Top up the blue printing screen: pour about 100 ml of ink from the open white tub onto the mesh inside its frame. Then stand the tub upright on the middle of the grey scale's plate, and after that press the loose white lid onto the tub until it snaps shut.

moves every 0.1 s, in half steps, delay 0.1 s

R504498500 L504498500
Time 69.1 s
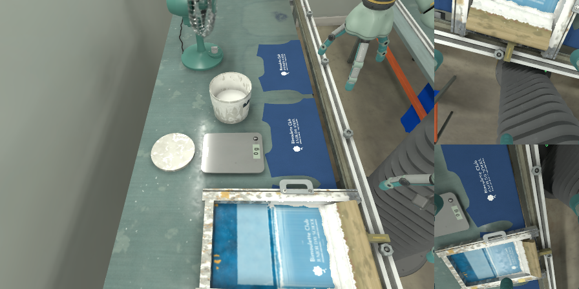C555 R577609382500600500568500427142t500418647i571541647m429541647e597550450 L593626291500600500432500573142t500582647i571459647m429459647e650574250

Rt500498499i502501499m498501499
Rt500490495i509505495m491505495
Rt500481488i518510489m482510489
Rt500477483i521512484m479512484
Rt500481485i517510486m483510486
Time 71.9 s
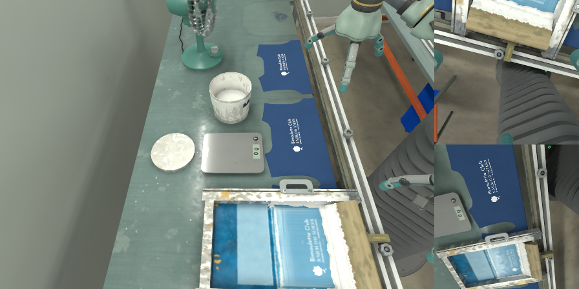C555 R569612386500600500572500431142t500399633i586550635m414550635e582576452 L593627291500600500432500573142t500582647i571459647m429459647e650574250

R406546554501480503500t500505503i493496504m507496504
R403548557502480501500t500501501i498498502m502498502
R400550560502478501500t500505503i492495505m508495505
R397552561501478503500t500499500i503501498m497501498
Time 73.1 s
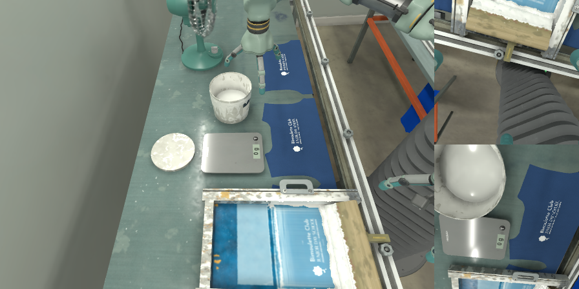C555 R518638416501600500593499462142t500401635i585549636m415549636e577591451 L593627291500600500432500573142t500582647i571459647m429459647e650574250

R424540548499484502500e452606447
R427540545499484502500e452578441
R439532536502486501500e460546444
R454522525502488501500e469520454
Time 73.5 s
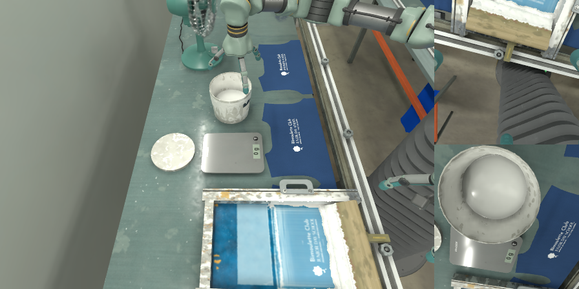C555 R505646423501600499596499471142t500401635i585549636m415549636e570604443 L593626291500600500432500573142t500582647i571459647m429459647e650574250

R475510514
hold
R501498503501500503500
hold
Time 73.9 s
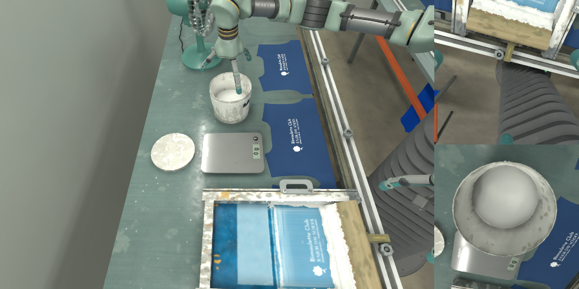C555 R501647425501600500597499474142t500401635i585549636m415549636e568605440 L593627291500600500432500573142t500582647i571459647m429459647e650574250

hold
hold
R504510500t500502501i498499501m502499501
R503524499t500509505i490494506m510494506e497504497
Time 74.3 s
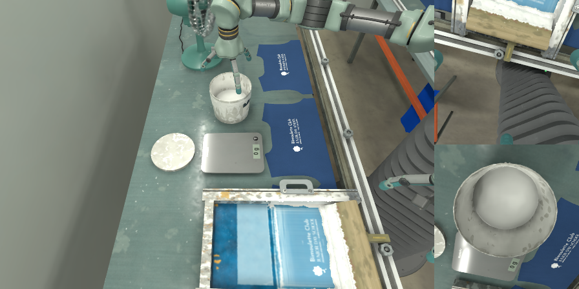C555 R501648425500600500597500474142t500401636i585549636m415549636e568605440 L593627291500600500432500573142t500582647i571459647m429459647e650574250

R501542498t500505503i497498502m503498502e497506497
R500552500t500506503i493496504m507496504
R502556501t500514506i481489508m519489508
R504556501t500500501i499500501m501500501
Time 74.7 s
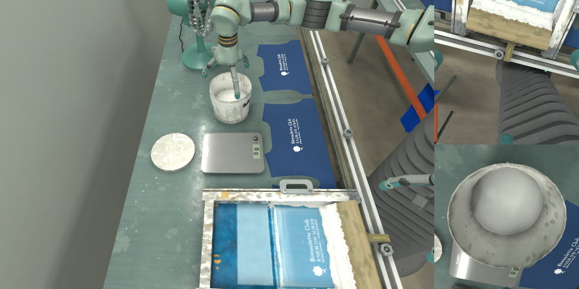C555 R500656425500600500597500474142t500411641i575543642m425543642e569606441 L593627291500600500432500573142t500582647i571459647m429459647e650574250

R504546500t500509505i488493506m512493506
R504536500t500493498i510506496m489506496
R504524500t500494497i509505496m491505496
Ri511506494m490506494
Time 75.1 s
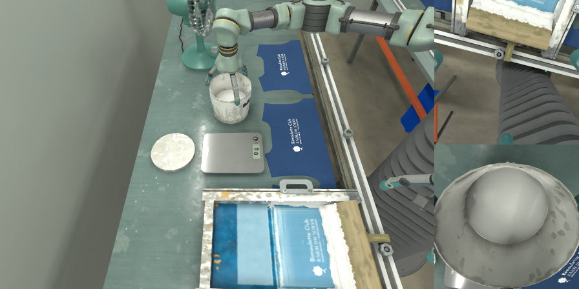C555 R500663425500600500597500474142t500410642i577544642m421545641e569608441 L593626291500600500432500573142t500582647i571459647m429459647e650574250

Ri505503497m496503497
Rm500500499
Rm502499501
hold
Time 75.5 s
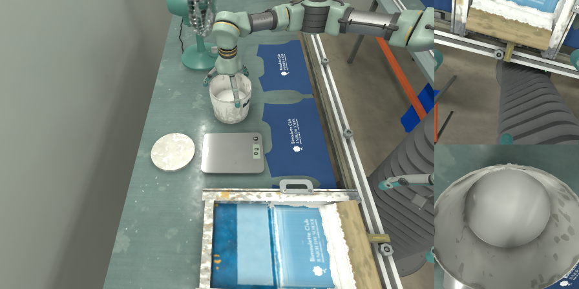C555 R500664425500600500597500474142t500406639i582547639m418548639e569609441 L593627291500600500432500573142t500582647i571459647m429459647e650574250

hold
hold
R508496501
R509494499
hold
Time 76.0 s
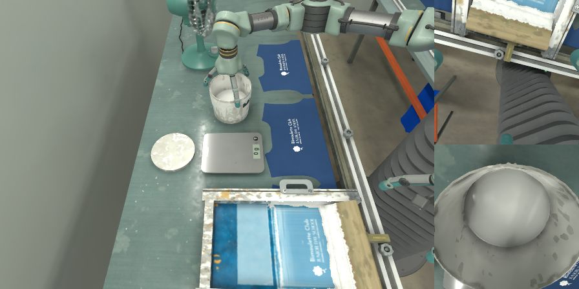C555 R500663425500600500597500474142t500406639i582547639m419547639e569608442 L593627291500600500432500573142t500582647i571459647m429459647e650574250

hold
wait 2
Rt500505503i495497503m504497503
R506498500
Rt500505503i495497503m504498503
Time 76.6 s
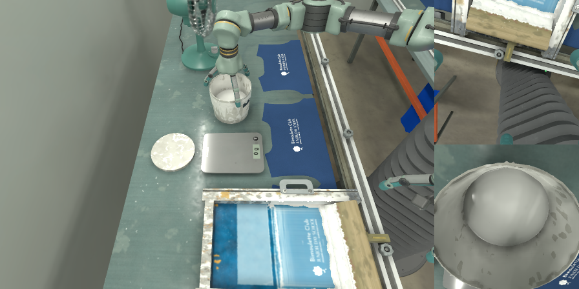C555 R500663425500600500597500474142t500409641i580546640m420546640e569608442 L593627291500600500432500573142t500582647i571459647m429459647e650574250

Rt500503502i497498502m503498502
Rt500502502i498499502m503498503
Rt500502502i502501499m503498503
Rt500503502m504498503
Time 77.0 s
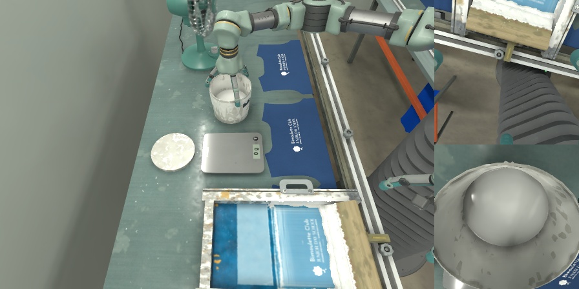C555 R501663425500600500597500474142t500413644i576544643m424544643e570608442 L593627291500600500432500573142t500582647i571459647m429459647e650574250

Rt500504502m500500499
Rt500505501i494496503m510495504
Rt500516504i478487508m525485508
Rt500527506i463479509m541476508
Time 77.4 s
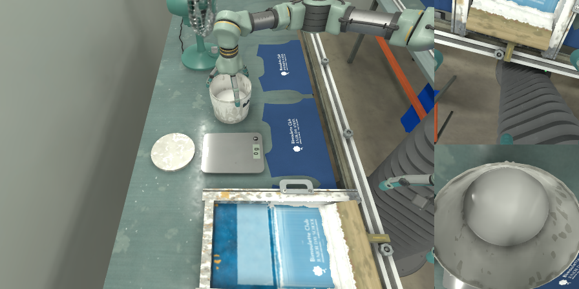C555 R500663425500600500597500474142t500417645i572541645m427543645e570608442 L593627291500600500432500573142t500582647i571459647m429459647e650574250

Rt500531506i462478506m545473506
Ri464480506
Rm542474506
Rm541474506
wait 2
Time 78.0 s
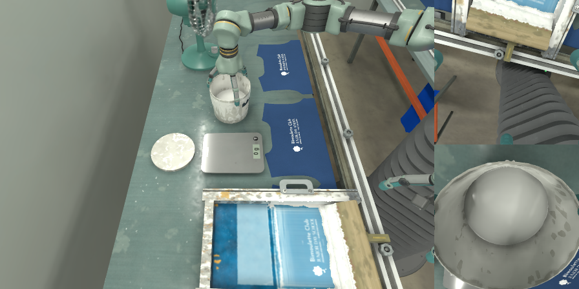C555 R500663425500600500597500474142t500419646i570540645m430541646e570608442 L593627291500600500432500573142t500582647i571459647m429459647e650574250

R506484500
R508468501m540473506
R509448499
R511430500
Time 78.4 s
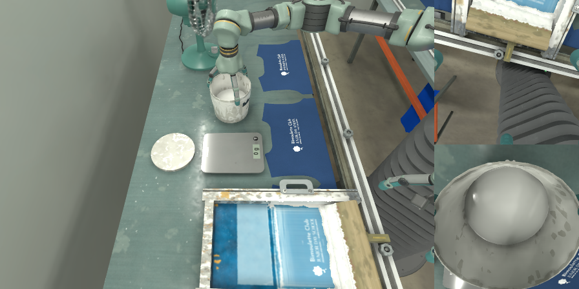C555 R500661425500600500597500474142t500419646i570540645m430541646e570607442 L593627291500600500432500573142t500582647i571459647m429459647e650574250

R513430499
R513436499
R511456498m539472505
hold
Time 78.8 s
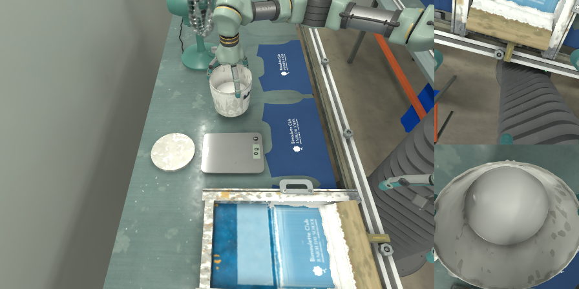C555 R501651425500600500596500474142t500419646i570540645m430541646e570604442 L593626291500600500432500573142t500582647i571459647m429459647e651574249

hold
hold
hold
hold
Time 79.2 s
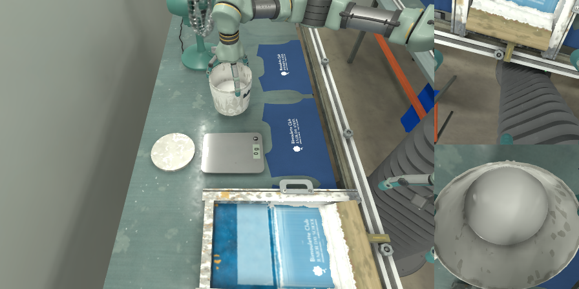C555 R501651425500600500597500474142t500419646i569540645m430540646e569604442 L593627291500600500432500573142t500582647i571459647m429459647e650574250

hold
R508490501
R510490502i466479505m539471505
hold
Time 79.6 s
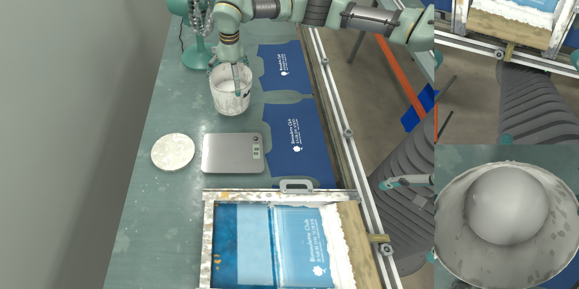C555 R501651425500600500597500474142t500419646i569540645m430540646e569604442 L593627291500600500432500573142t500582647i571459647m429459647e650574249

hold
hold
hold
R510490480499494502500
R511488459499488502500
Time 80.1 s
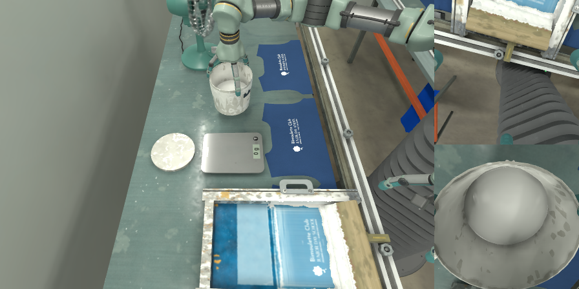C555 R502651425500600500597500474142t500418646i569539645m430540646e570604443 L593627291500600500432500573142t500582647i571459647m429459647e650574249

R514488426499480502500m538471505
R515484401500472504500
R514484379500466504500e472516455
R514482368499462504500e469510447
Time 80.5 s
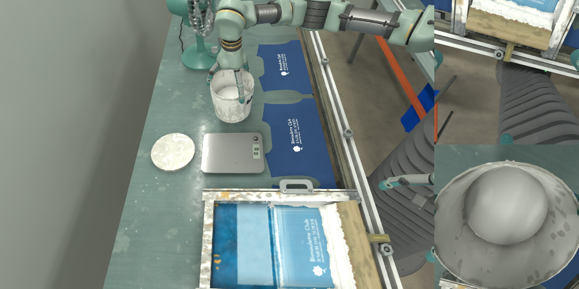C555 R503650410499600500599501488142t500418646i569539646m430540646e567606439 L593627291500600500432500573142t500582647i571459647m429459647e650574249

R514482364499462504500e465504440
R516480363499462504500e465500435
R516480363500462506500e465498431
R518480363498460506500t499531506i467479506e466500427
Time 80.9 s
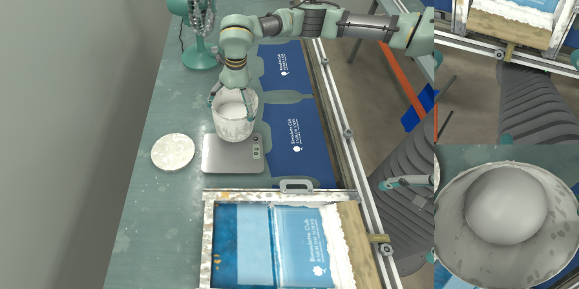C555 R504649387497600499599503510142t500418646i569539646m430540646e562606429 L593627291500600500432500573142t500582647i571459647m429459647e650574250

R518482363496460509500e468496428
R522482365494460510500e473498432
R524480366492460514500e477504433
R528480365492462516500e479510432
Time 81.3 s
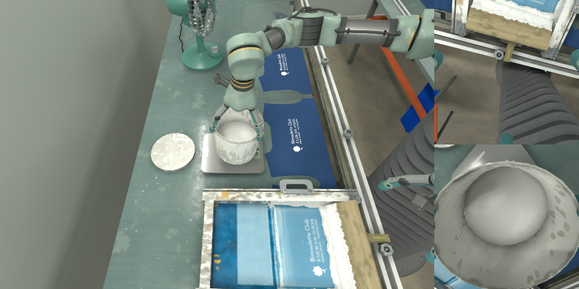C555 R506648365492600496594509533142t500418646i569539646m430540646e557606418 L593627291500600500432500573142t500582647i571459647m429459647e650574250

R530482366489462517500e480512430
R532482367488462519500i468479505m537470505
R532482367488460519500
R534482367488460519500
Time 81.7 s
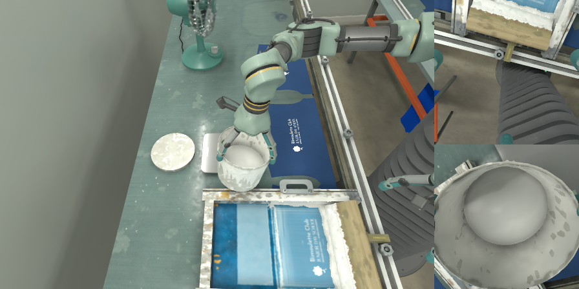C555 R510646342484598488583520552142t500418646i569540646m429540646e554608408 L593627291500600500432500573142t500582647i571459647m429459647e650574250

R534482367486460518500
R533484369484460520500
R534484372480460518500
R537488377478460517500
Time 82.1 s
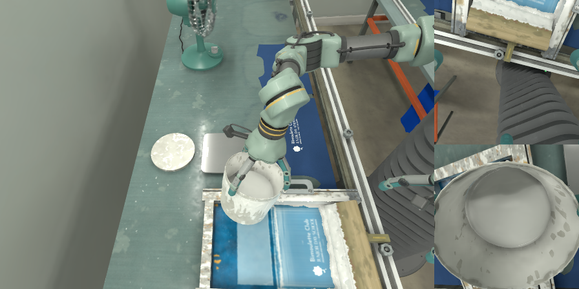C555 R515645319479595476566532568142t500418646i569540646m429540646e552611396 L593627291500600500432500573142t500582647i571459647m429459647e650574250

R539488382476462517500t499531505i469478505
R540490385474462518500e508546441
R541490387473462515500e510546442
R540490391473462515500
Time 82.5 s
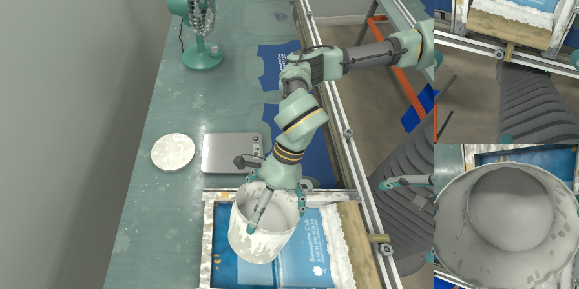C555 R520645298478589459546546576142t500419646i569540646m429540646e553617386 L593627291500600500432500573142t500582647i571459647m429459647e650574250

R536490396475464514500t499531506i470478506
R533490408475468514500
R526490427480474512500
R522490448484482509500
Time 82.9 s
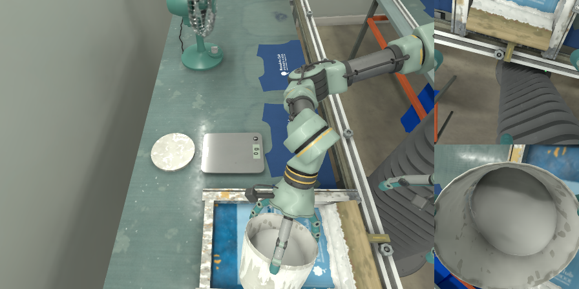C555 R525645281481581445528558576142t500419646i569540646m429540646e555622377 L593627291500600500432500573142t500582647i571459647m429459647e650574250

R515492473
R508490490
hold
hold
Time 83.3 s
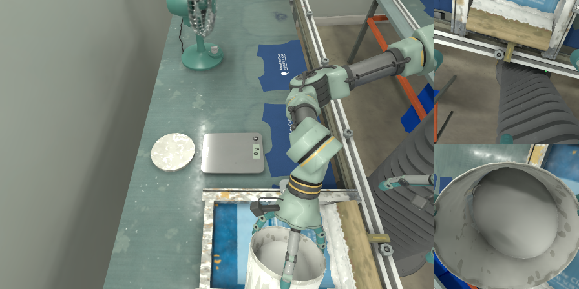C555 R526645278482579442524561576142t500419646i570540646m430540646e555623376 L593627291500600500432500573142t500582647i571459647m429459647e650574250

R506490500495500502500
R506490500
Rt499531505i471478505
Rt499531505
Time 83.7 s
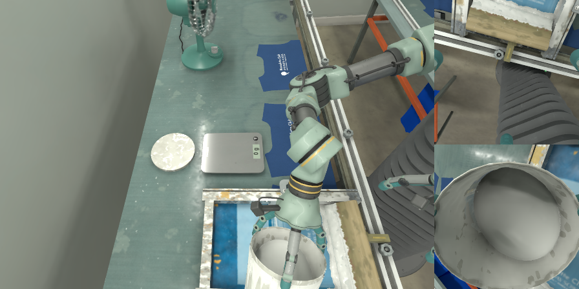C555 R526645277482579441523562575142t500419646i570540646m430540646e555623376 L593627291500600500432500573142t500582647i571459647m429459647e650574250

Rt499531506
Rt499531506
Rt499531506
R505490504495500502500t499531506
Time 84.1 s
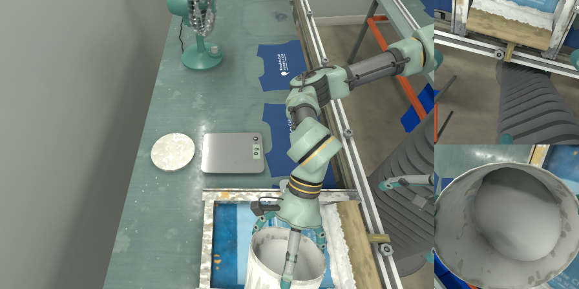C555 R526645277482579441523562575142t500419646i570540645m430541646e555623376 L593627291500600500432500573142t500582647i571459647m429459647e650574250

R506492507488500504500t499531505
R507496509480500507500t499531505
R508500514473500509500t499531505
R507502516469500509500t499531505
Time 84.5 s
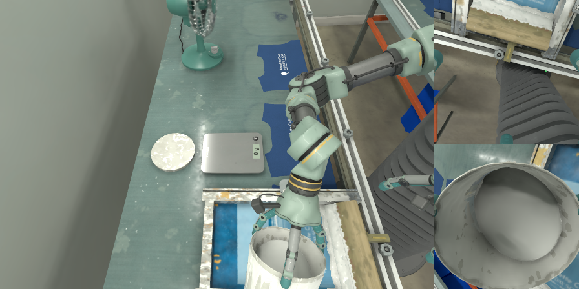C555 R527646278480574435522568570142t500420646i570540645m430541646e556628380 L593627291500600500432500573142t500582647i571459647m429459647e650574250

R508504518469500509500t499531505
R509506516469500509500t499530505
R509506516470500510500t499530505i471477506m536468505
R509504514473500509500t499530505
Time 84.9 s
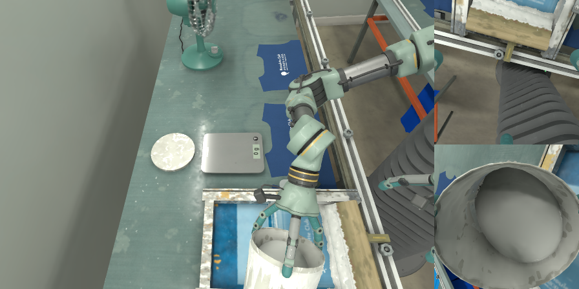C555 R527648280477561424518579559142t500420646i570540645m430541646e559637388 L593627291500600500432500573142t500582647i571459647m429459647e650574250

R508502512478500507500t499530505
R507498509483500506500t499530505
hold
hold
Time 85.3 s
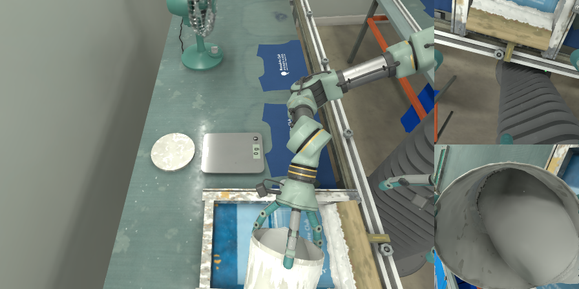C555 R527649282475553419516585551142t500420646i570541645m430541646e562642392 L593627291500600500432500573142t500582647i571459647m429459647e650574250

hold
hold
R506492502
hold
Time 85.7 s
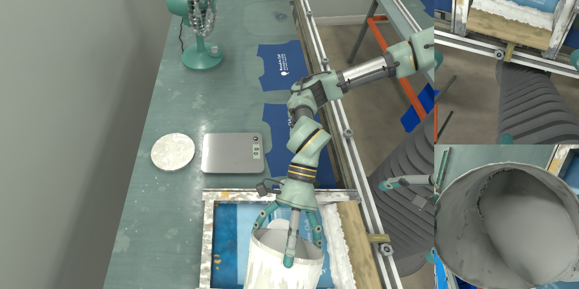C555 R527649282475553419516585551142t500420646i570541645m430541646e562643392 L593627291500600500432500573142t500582647i571459647m429459647e650574250

hold
hold
hold
Rt499530505i471478506m535467505
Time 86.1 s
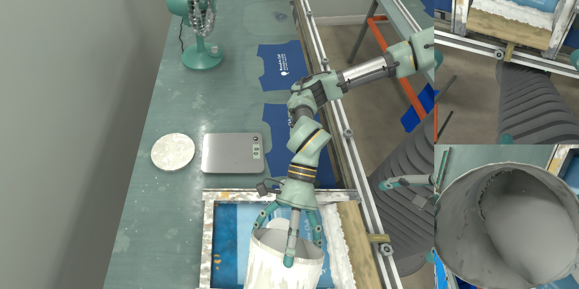C555 R527649282475553419516585551142t500420646i570541645m430541646e562643393 L593627291500600500432500573142t500582647i571459647m429459647e650574250

hold
hold
hold
hold
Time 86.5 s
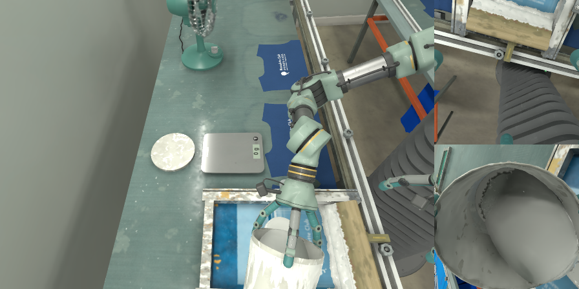C555 R527649282475553419516585551142t500420646i570541645m430541646e562643393 L593627291500600500432500573142t500582647i571459647m429459647e650574250

hold
hold
hold
hold
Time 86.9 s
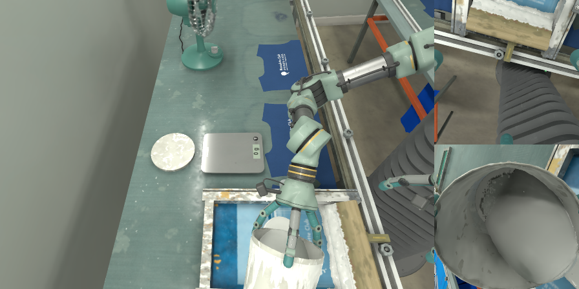C555 R527649282475553419516585551142t500420646i570541645m430541646e562643393 L593627291500600500432500573142t500582647i571459647m429459647e650574250

hold
hold
hold
hold
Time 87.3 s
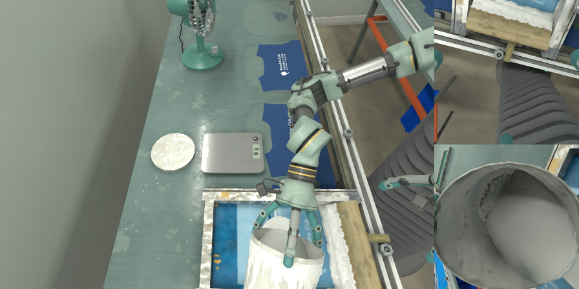C555 R527649282475553419516585551142t500420646i570541645m430541646e562643393 L593627291500600500432500573142t500582647i571459647m429459647e650574250

hold
hold
hold
R504490500
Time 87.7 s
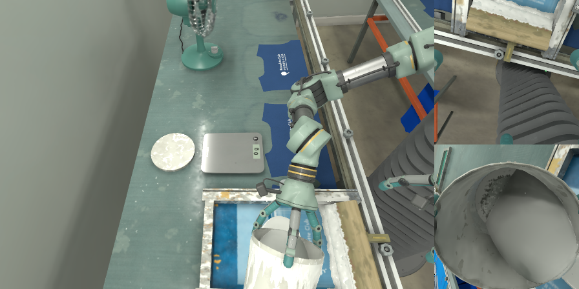C555 R527649282475553419516585551142t500420646i570541645m430541646e562643393 L593627291500600500432500573142t500582647i571459647m429459647e650574250

R503488497503500499500
R503482493510500497500
R502478490517500496500t499530505i472478506m534466505
R501474487524500494500
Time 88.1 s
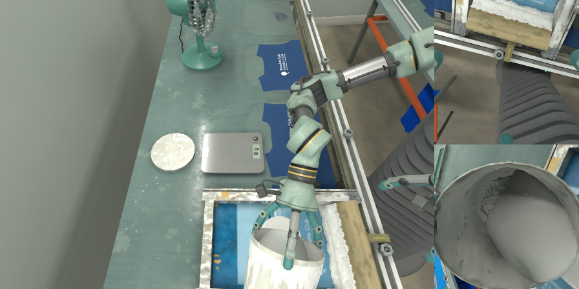C555 R527648281476558422517582555142t500420646i570541645m430541646e561639390 L593627291500600500432500573142t500582647i571459647m429459647e650574250

R501474485526498493500
R499474485529498492500
R501476485530500490500
R501478487529500492500
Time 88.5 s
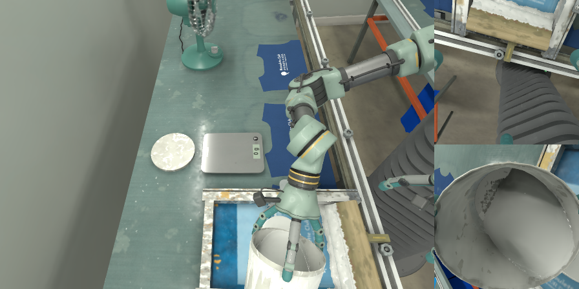C555 R526646278480572433521570569142t500420646i570541645m430541646e556629381 L593627291500600500432500573142t500582647i571459647m429459647e650574250

R502480490524500494500
R502484494517500496500t499530505
Rt499530505i473478506
Rt499530505
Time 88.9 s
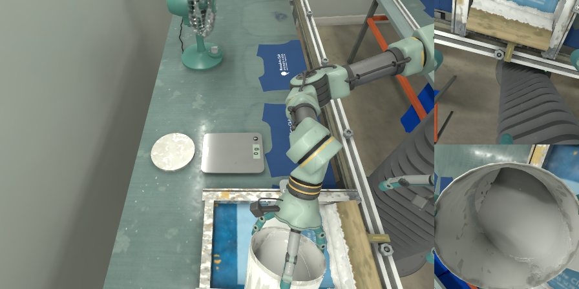C555 R526645277483580443524560577142t500419646i570540645m430540646e555621375 L593627291500600500432500573142t500582647i571459647m429459647e650574250

R506490502499500502500t499530505
Rt499531505
Rt499531505
Rt499531505
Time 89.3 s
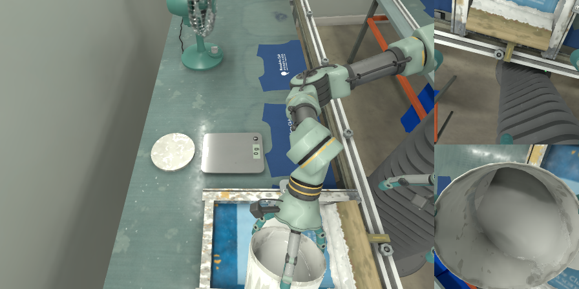C555 R526645277483581443523559577142t500419646i570540645m430540646e555621374 L593627291500600500432500573142t500582647i571459647m429459647e650574250

Rt499531505
R502490501t499531505
R499490502t499531505
Rt499531505i473477506
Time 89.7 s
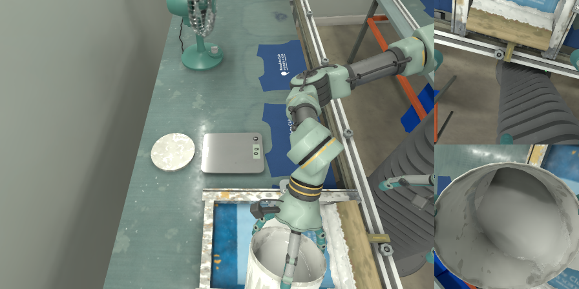C555 R526645277483581443523559577142t500419646i570540645m430540646e555621374 L593627291500600500432500573142t500582647i571459647m429459647e650574250

Rt499531505
Rt499531505m534467505
R506490502t499531505
Rt499531505
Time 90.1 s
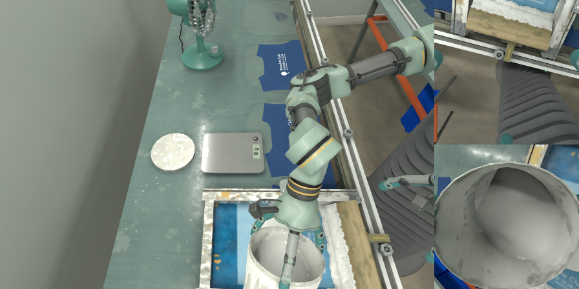C555 R525645277483581443523559577142t500419646i570540645m430540646e555621374 L593627291500600500432500573142t500582647i571459647m429459647e650574250

Rt499531505
Rt499531505
R501490509503502499500t499531505
R496490522508504497500t499531505
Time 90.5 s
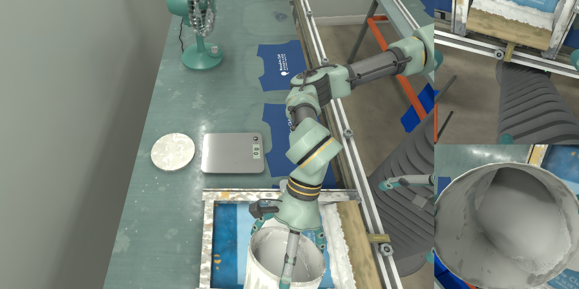C555 R526645277483581444524559577142t500419646i570540645m430540646e555621374 L593627291500600500432500573142t500582647i571459647m429459647e650574250

R488490542517508494500t499531505
R481490561524512492500t499531505
R472490577532516489500t499531505i474478506
R467490590535518486500t499531505
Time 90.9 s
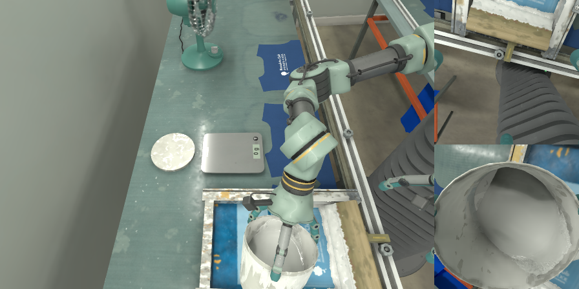C555 R522645286484588456531547583142t500419646i570540645m430540646e553615376 L593627291500600500432500573142t500582647i571459647m429459647e650574250

R463492606536522484500t499531506m533467505
R461496618534524485500t498531506
R460496626529524486500t498531506
R460498630525524486500t498532506e493476540
